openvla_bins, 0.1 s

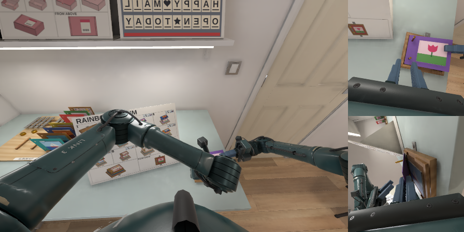R 234 195 562, -96 27 2, 22 75 63, 4. L 106 205 455, -3 37 93, 100 -2 4, 24. Base. Head 4 39. Camera 557, 0 -78 -63

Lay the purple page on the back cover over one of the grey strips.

128 128 128 128 128 128 89 128 128 128 128 128 128 55 128 128 128 128 128
